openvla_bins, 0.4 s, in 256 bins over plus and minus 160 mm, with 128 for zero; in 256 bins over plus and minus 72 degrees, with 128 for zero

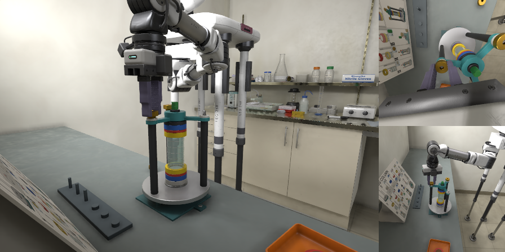R -82 -35 480, 0 98 20, 41 -19 89, 26. Base. Camera 302, 0 -98 -20

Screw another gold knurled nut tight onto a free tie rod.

129 128 128 128 134 129 0 128 128 128
